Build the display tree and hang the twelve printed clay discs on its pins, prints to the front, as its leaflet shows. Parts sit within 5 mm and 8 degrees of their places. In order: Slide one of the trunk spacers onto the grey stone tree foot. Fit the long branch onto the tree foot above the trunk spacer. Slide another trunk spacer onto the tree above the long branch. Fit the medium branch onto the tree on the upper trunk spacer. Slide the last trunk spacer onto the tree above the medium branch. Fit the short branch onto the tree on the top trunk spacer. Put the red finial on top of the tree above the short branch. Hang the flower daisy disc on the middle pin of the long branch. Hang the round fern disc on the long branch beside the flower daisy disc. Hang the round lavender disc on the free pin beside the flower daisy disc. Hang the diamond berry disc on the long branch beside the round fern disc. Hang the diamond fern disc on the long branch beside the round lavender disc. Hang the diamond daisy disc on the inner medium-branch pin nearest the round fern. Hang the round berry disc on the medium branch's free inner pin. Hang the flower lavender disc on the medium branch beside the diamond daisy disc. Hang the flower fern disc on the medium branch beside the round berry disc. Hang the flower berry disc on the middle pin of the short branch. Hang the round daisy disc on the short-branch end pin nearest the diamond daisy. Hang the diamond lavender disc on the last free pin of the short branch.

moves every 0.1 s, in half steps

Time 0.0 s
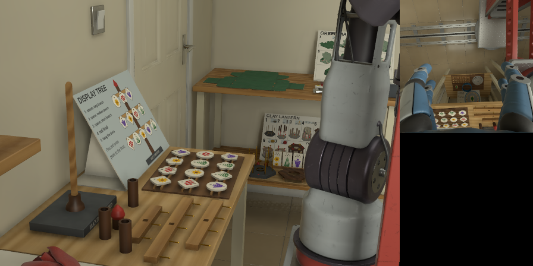C518 R626594555499600499473499404126t518426647i518574647m482574647r482426647e576485490

hold
R490502503500498500500t500504500i500496500m500496500r500504500
R474506505498492501500t500507500i500493500m500493500r500507500
R447510509497484502500t500510500i500491500m500491500r500509500
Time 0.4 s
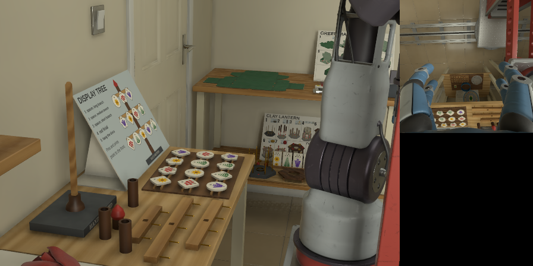C518 R623595555499600499476498403120t518432647i518568647m482568647r482432647e576485490

R423516514494476505500t500510500i500490500m500490500r500510500
R406518517493470508500t500508500i500490500m500490500r500510500
R398520520492466509500t500506500i500490500m500490500r500510500
R397520522492464509500t500505500i500489500m500489500r500511500
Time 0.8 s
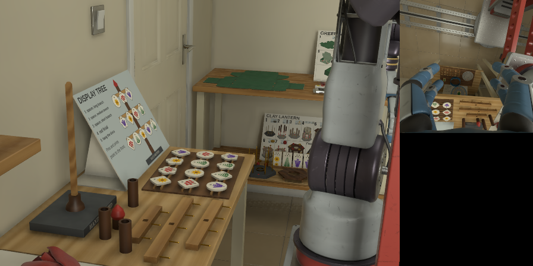C518 R604599559496600493498492400097t518443647i518555647m482555647r482445647e574485490

R399522522490464510500t500506500i500489500m500489500r500511500
R401520521490464510500t500507500i500489500m500489500r500511500
R402520523490462510500t500507500i500489500m500489500r500511500
R402520523492462509500t500508500i500489500m500489500r500511500
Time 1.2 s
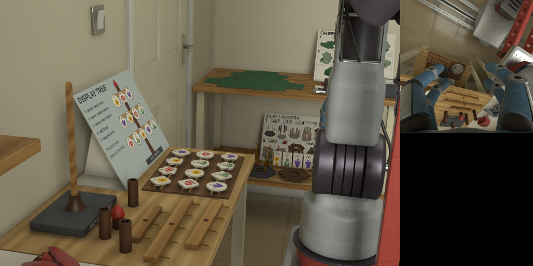C518 R584603563493598484524486404074t518451647i518542647m482542647r482458647e573486496

R402520523490464510500t500508500i500489500m500489500r500511500
R401520524490464510500t500509500i500495500m500495500r500505500
R399520525490462510500t500508500i500495500m500495500r500505500
R397520522492462509500t500509500
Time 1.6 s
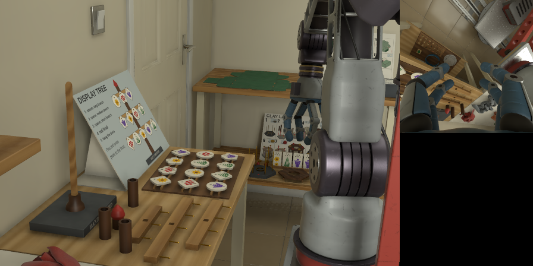C518 R564607567493597475549481415056t518462647i518534647m482534647r482466647e570487506

R394518521492464509500t500505500
R393518520492464509500t500501499i500498499m500498499r500502499
R391518521492464509500t500504499i500493498m500493498r500507498
R388518520492464509500t500502500i500500499m500500499r500500499
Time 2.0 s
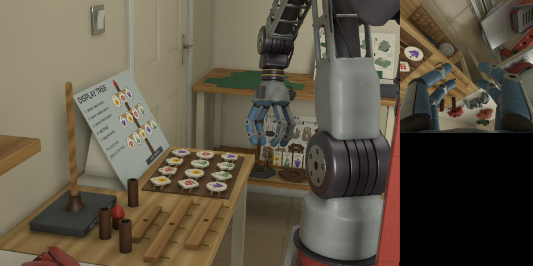C518 R542610570496595468570480432046t518467646i518529646m482529646r482471646e562491517

R387518519492466509500t500502500i500502500m500502500r500498500
R387518516493466510500
R388518513494468512500i500502501m500502501r500498501
R388516513494470512500
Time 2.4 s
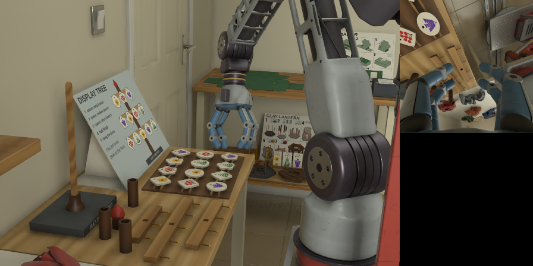C518 R519614573498593462585482451048t518468646i518532646m482532646r482468646e551497527

R388516513494470512500
R387516512494470512500
R388516510495472514500
R388518510495472514500
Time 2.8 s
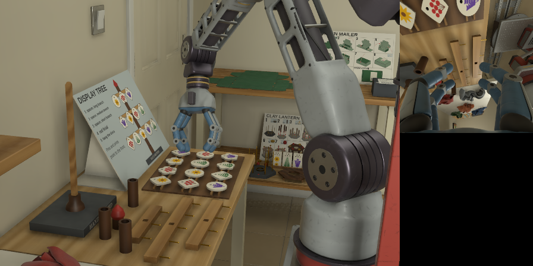C518 R497617576499591458595487471048t518468646i518532647m482532647r482468647e539504535

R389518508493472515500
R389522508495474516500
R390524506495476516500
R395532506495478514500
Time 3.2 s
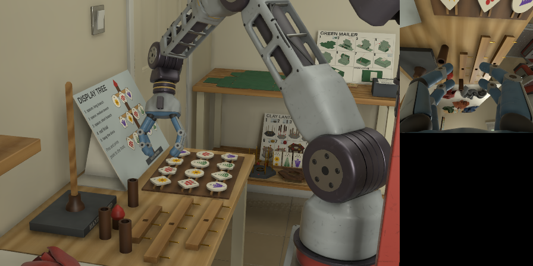C518 R474621577499589454599496489048t518468646i518532647m482532647r482468647e526514541

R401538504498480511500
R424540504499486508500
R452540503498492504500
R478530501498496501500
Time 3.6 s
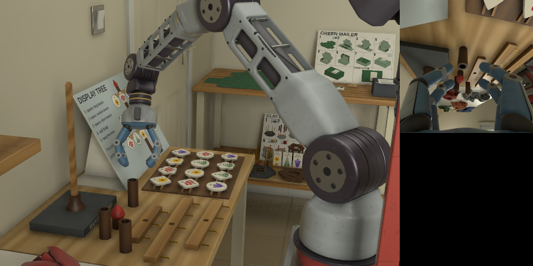C518 R461630578500588453600500499048t518468646i518532647m482532647r482468647e515525545

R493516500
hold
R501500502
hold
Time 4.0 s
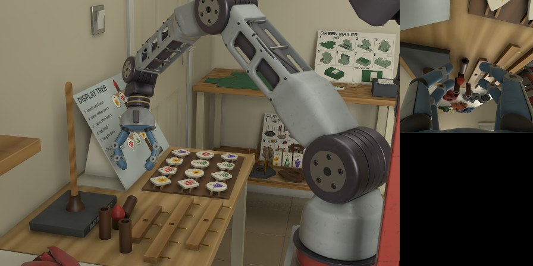C518 R460631578499588453600500499048t518468646i518532647m482532647r482468647e514527546

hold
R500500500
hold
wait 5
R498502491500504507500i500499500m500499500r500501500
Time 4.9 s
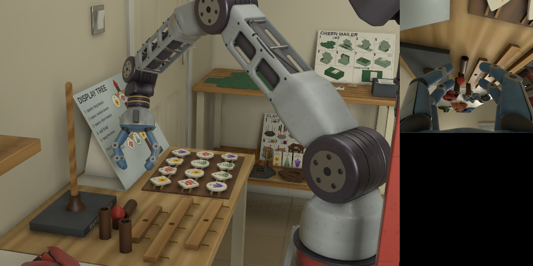C518 R460631578499588453600501499048t518468646i518532647m482532647r482468647e514526546

R500504483500508517500t500505499i500492498m500492498r500508498
R500504480503512528500t500501500i500498500m500498500r500502500
R501504482507516532500t500503500i500495499m500495499r500505499
R501502482509520533500t500499501i500502501m500502501r500498501
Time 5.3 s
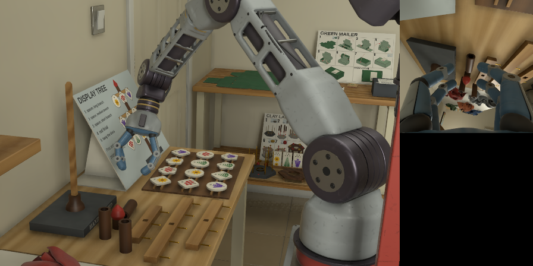C518 R459631574478587457598520490041t518471646i518528646m482528646r482472646e519520543

R503502483513522530500
R501502482519522526500
R500500480524522522500
R499500478529520519500
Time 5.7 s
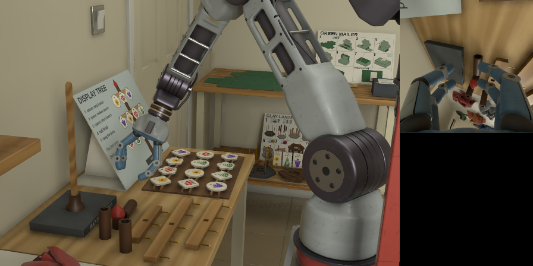C518 R459632570457586474590538479044t518470647i518530647m482530647r482470647e526511536

R499500478531520515500
R498500477533518508500
R498500477535516504500
R495502476538512497500
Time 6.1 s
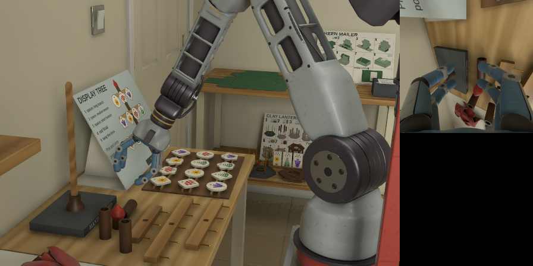C518 R458632567451587500585548479044t518470647i518530647m482530647r482470647e529503526

R498502477537510493500
R496502478536508488500
R496502478535508484500
R493504478535506479500
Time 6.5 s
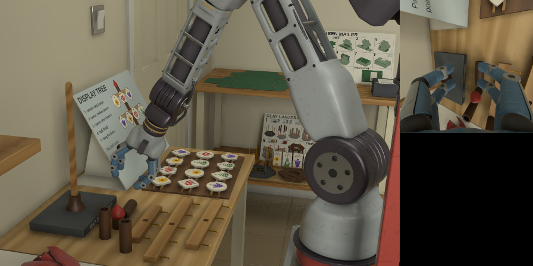C518 R458633563460588525589544486044t518470647i518530647m482530647r482470647e527500516

R493504480533506478500
R494504482531506475500
R494506482526508471500
R491506482525508469500
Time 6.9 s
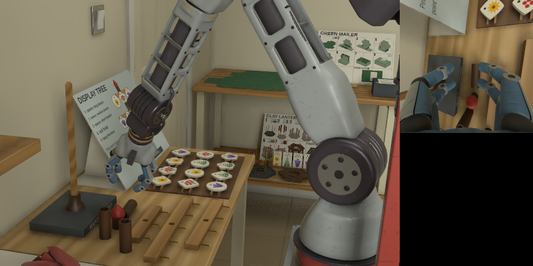C518 R458633560477587544595530490044t518470647i518530647m482530647r482470647e520500508

R493510483521508467500
R494510485519510466500
R493512488515512467500
R490514487510512470500
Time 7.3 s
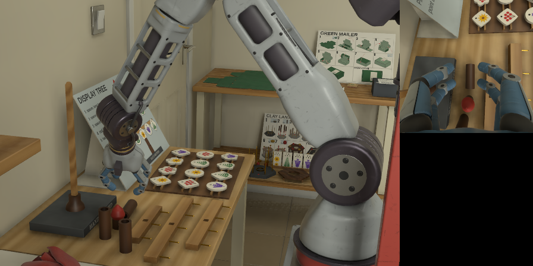C518 R457635557501583555599508486044t518470647i518530647m482530647r482470647e510506504

R493516490505510476500
R496512495502506486500
hold
R500500500
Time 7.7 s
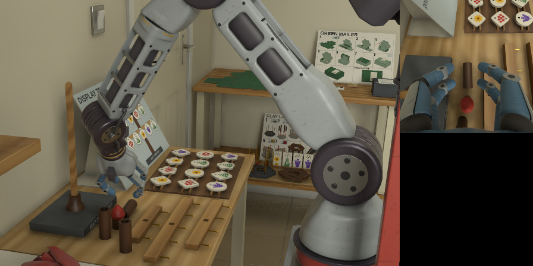C518 R457637556510582557598500483044t518470647i518530647m482530647r482470647e504510503

hold
hold
R503516500t500501500i500499500m500499500r500501500
R503532500t500505499i500493499m500493499r500507499
R503546500t500502500i500498500m500498500r500502500
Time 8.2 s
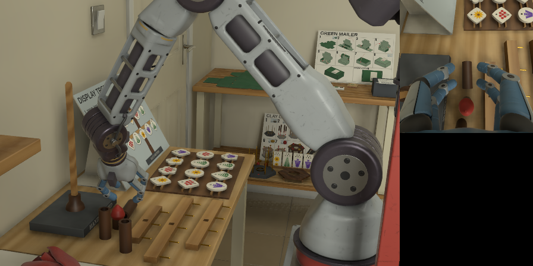C518 R457641556510582556598500483038t518473646i518526646m482526646r482474646e502511504

R502546499t500502499i500497499m500497499r500503499
R502546499t500506499i500493498m500493498r500507498
R500538500t500503500i500497500m500497500r500503500
R500524500t500505501i500496501m500496501r500504501
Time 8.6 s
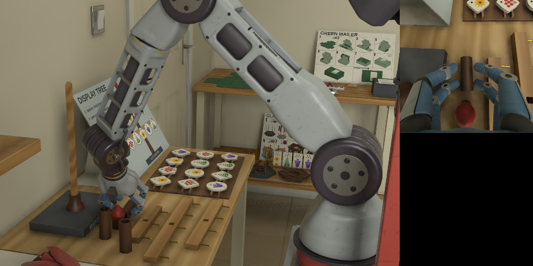C518 R457650556510582557598500483030t518477646i518522646m482522646r482478646e497517506

Ri500498501m500498501r500502501
Rt500504500i500496500m500496500r500504500
Rt500505500i500495500m500495500r500505500
Rt500501500i500499500m500499500r500501500
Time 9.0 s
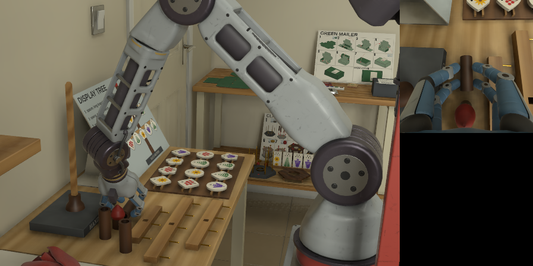C518 R457650556510582557598500483020t518482647i518518646m482520647r482480647e497517506

Rt500503498i500496498m500495498r500505498
Rt500505497i500492496m500490496r500510496
Rt500506498i500491497m500489496r500511496
Rt500504499
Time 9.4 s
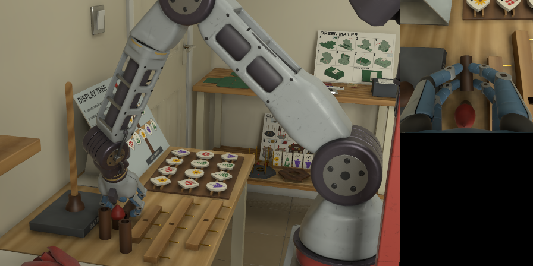C518 R457650556510582557598500483007t518487644i518510643m482519646r482481646e497517506

hold
Ri500499500
hold
hold
Rt500499500i500502500m500492497r500508497
Rt500499500i500501500m500490497r500510497
Rt500501500
Rt500501500i500499500
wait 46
R500498500
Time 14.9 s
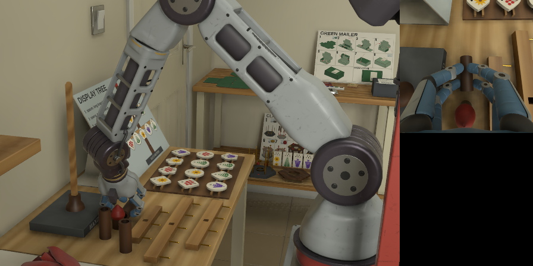C518 R457650556510582557598500483004t518488644i518509643m482519646r482481646e497517506

hold
R500488503
R500472503500500503500
R499454506500502510500
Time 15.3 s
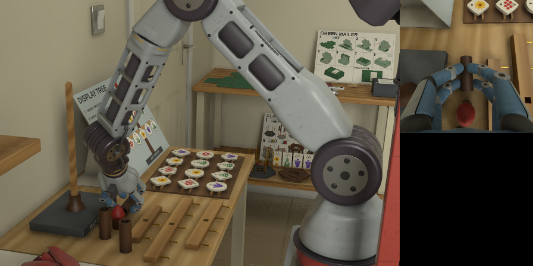C518 R457647557509582556598502483004t518488644i518509643m482519646r482481646e498516506

R498442511497506522500
R498442514494508532500
R498446511492508536500
R499456506489506536500
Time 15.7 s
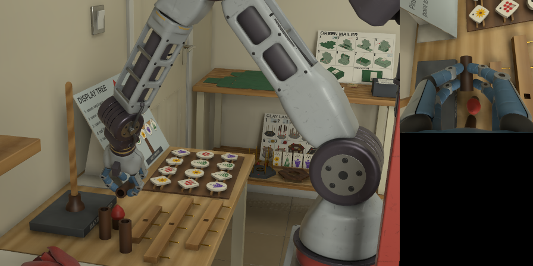C518 R456636559493585553595522477004t518488644i518509643m482519646r482481646e510506505

R498458504486506535500
R500460503485508536500
R500460503485508536500
R498458501483508535500
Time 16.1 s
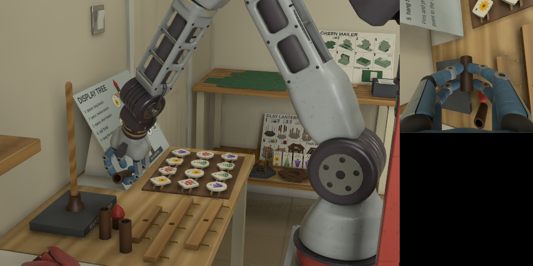C518 R455627559474586545585542469004t518488644i518509643m482519646r482481646e521499505

R497458502482508533500
R498458501479508533500
R498458501479506533500
R497456502477506532500
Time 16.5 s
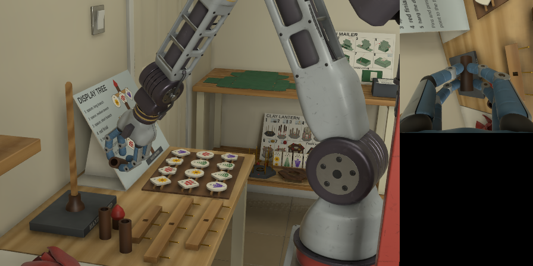C518 R454619559457583535572555458004t518488644i518509643m482519646r482481646e531494505

R496456501475506531500
R496454501475508531500
R494454499474506529500
R494452499472504526500
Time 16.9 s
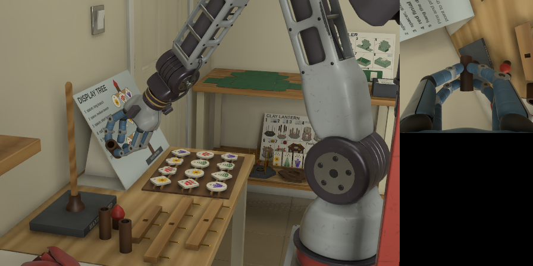C518 R452609559441578523557560444004t518488644i518509643m482519646r482481646e539491505

R494452499471502524500
R494450499468502524500
R493448500468500524500
R491446502467498522500
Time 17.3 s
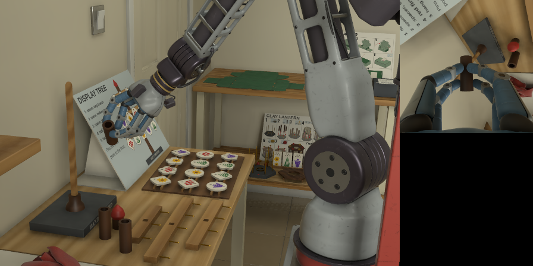C518 R451599558429570507547554431004t518488644i518509643m482519646r482481646e545490505

R490446500467496519500
R490444500465494516500
R489442498463492515500
R486440501463488510500
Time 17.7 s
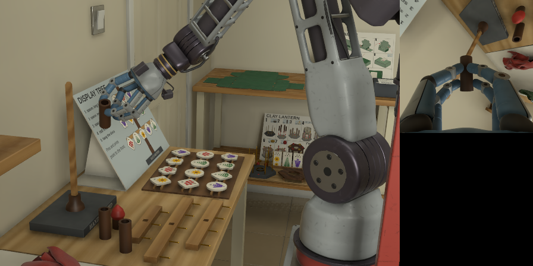C518 R448587557422561487545541421004t518488644i518509643m482519646r482481646e546490508

R482438499463486507500
R480436500465482503500
R479436498467480499500
R477436499469476495500
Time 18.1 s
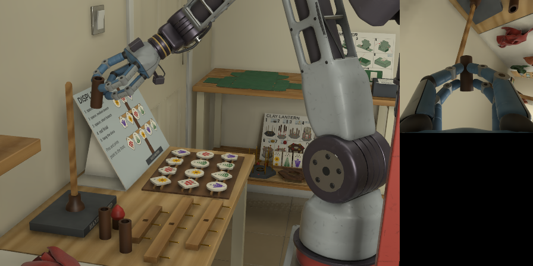C518 R444573556425555464555522419004t518488644i518509643m482519646r482481646e544493513

R474434499472474493500
R468436501474472489500
R466436501479470485500
R455440503487470482500
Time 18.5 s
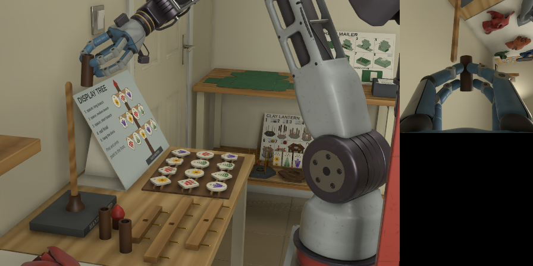C518 R438560556439554441571504430004t518488644i518509643m482519646r482481646e536498522

R444444504494470485500
R439460505500476490500
R446478508503484498500
R462490506504492502500
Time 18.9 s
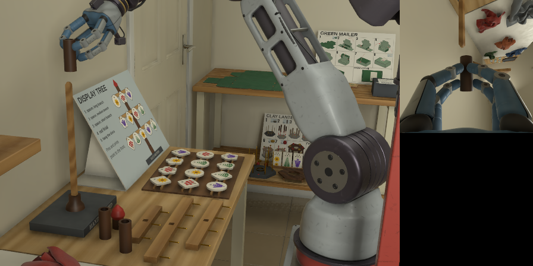C518 R428553557452558434581499441004t518488644i518509643m482519646r482481646e524508530

hold
hold
hold
hold
hold
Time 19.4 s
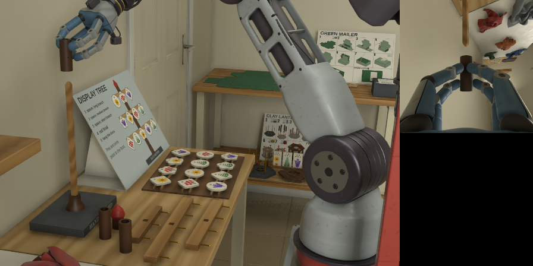C518 R426553557452557434581500442004t518488644i518509643m482519646r482481646e522509531

hold
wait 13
R501512502
R502522503502500499500
R501530504
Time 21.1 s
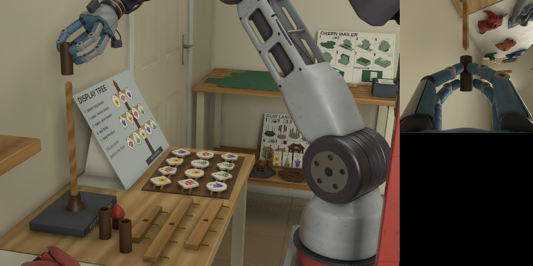C518 R427556558452558434581500441004t518488644i518509643m482519646r482481646e522509531

R502532503
R501534502
R500534500
R500544500
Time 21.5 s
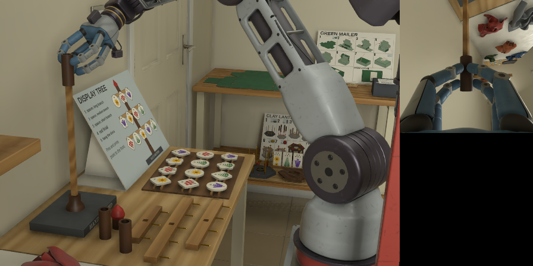C518 R427563558452558434581500442004t518488644i518509643m482519646r482481646e522510532

R500558500
R500578500
R498594501
R498604501
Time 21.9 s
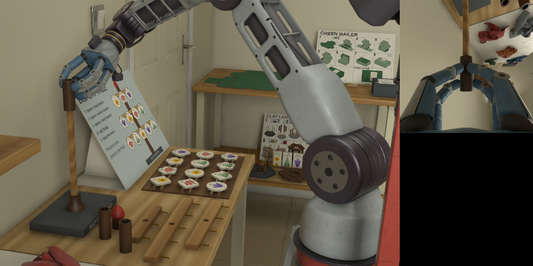C518 R427579558452558434581500442004t518488644i518509643m482519646r482481646e519513534

R500606500
R500606500502500499500
R500606500
R500606500
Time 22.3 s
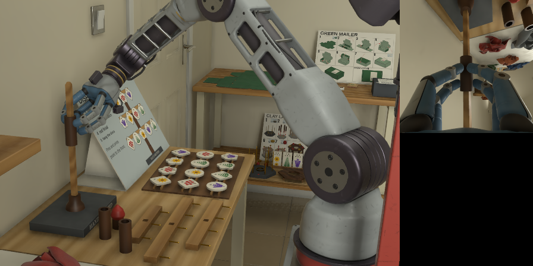C518 R427601558453558434581500442004t518488644i518509643m482519646r482481646e515519538

R500606500
R500606500
R500602500
R500588500500500500500
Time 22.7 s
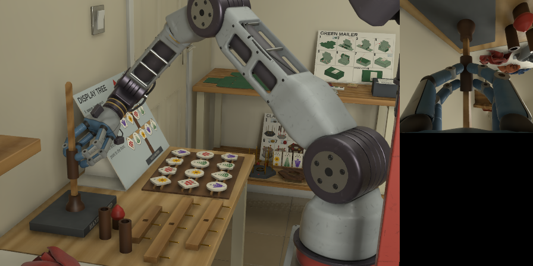C518 R427622558453558434581500442004t518488644i518509643m482519646r482481646e510528544

R500570500
R501548502
R501532502i500501500
R500516500t500496501i500505501m500495498r500505498
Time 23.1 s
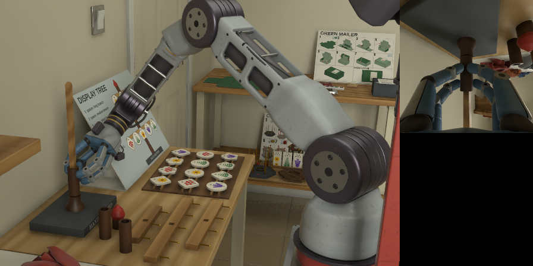C518 R427631558453558434581500442005t518488644i518509643m482519646r482481646e507534547

Rt500488502i500514503m500503500r500496500
Rt500484503i500518504m500509501r500491501
Ri500515503m500510501r500490501
hold
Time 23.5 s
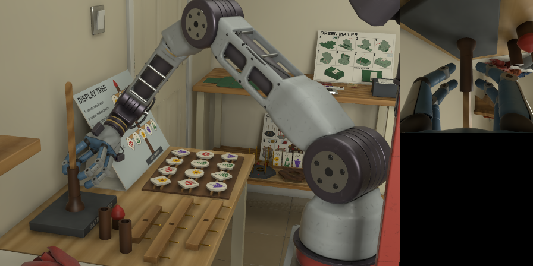C518 R427631558453558434581500442038t518472647i518527647m482527647r482473647e507534547

Rt500498500r500497500
Rm500501500
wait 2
R510488513
R522476526
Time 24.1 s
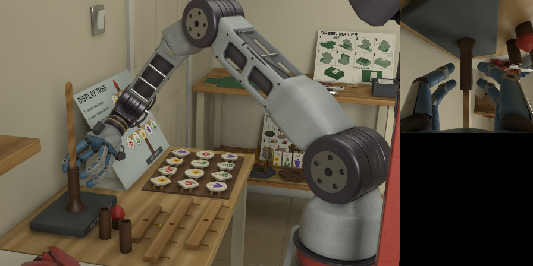C518 R428630559453558434581500442041t518471647i518529647m482529647r482471647e508534547

R543466531503502498500
R557470520508502497500
R578478495517498493500
R592492469526492488500
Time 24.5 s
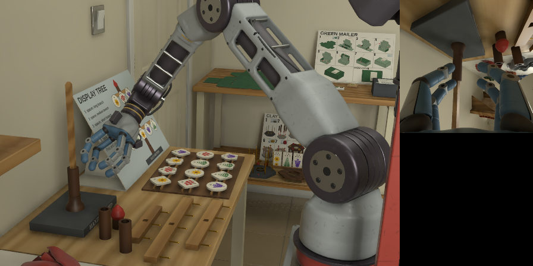C518 R441625561455565439581502442041t518471647i518529647m482529647r482471647e515525546

R598500450530486487500
R596510441530482487500
R594516438529480486500
R592518437528476487500
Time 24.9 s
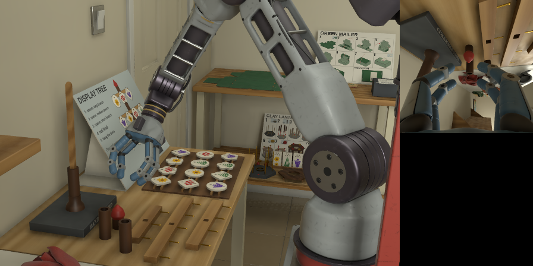C518 R461627550467580450588506453041t518471647i518529647m482529647r482471647e524510534

R588524437526474488500
R585530437523472488500
R580538441519474486500
R571544448513476488500
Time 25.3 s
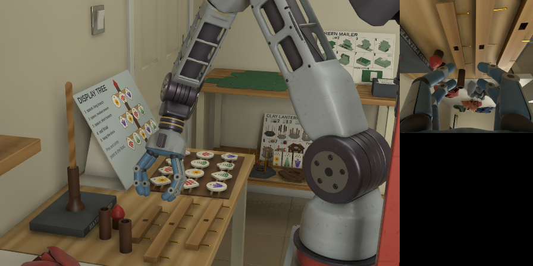C518 R478634538483589458595504470041t518471647i518529647m482529647r482471647e528503525

R547544463507482490500
R527538480500490490500
R511522492
R505508496
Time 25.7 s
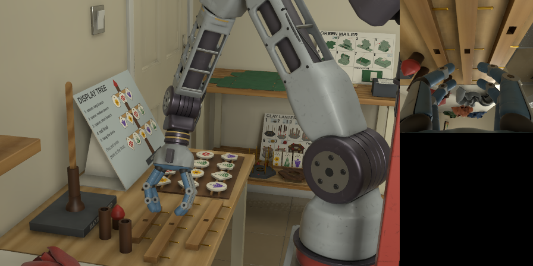C518 R484641534490590458597500476041t518471647i518529647m482529647r482471647e526504525

hold
hold
hold
R502512499t500502499i500497499m500498499r500502499
R506526498t500506499i500491498m500492499r500508499
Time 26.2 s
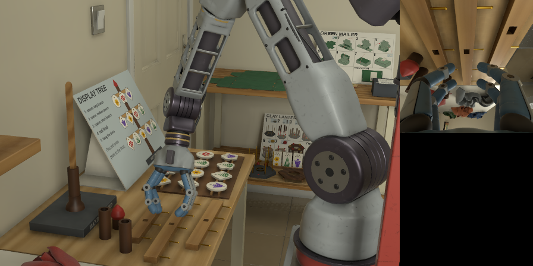C518 R484642533490590458597500476039t518473646i518527647m482528646r482472646e526504525

R506538498t500501500i500498500m500499500r500501500
R506538498i500501501
R505532496500502500500
R506520498i500502500
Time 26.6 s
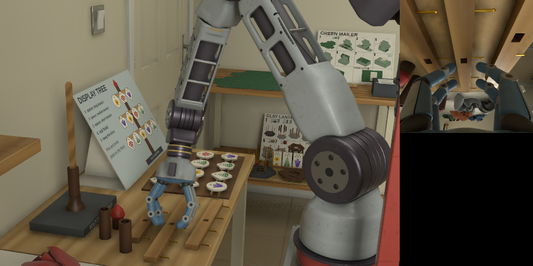C518 R485649533490590457597500476037t518473647i518526647m482527646r482473646e523508529

R507512500
R509508498i500497500m500499500r500501500
R510510497i500495500m500495500r500505500
R509510498i500495500
